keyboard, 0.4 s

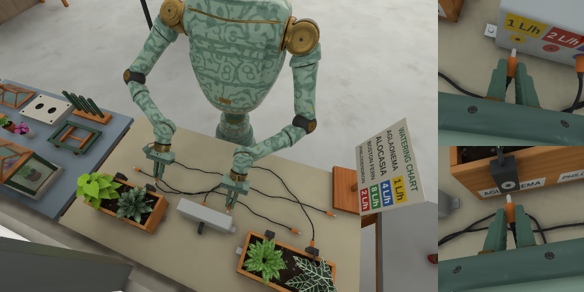R -303 814 377, -25 71 -66, -94 -1 34, 13. L 7 846 257, -25 73 -64, -94 -3 34, 13. Base. Camera 902, -4 84 54, 100 4 0

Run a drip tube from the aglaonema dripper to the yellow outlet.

R> a4 f1 s7 x13 L> a4 f2 s7 e1 x13
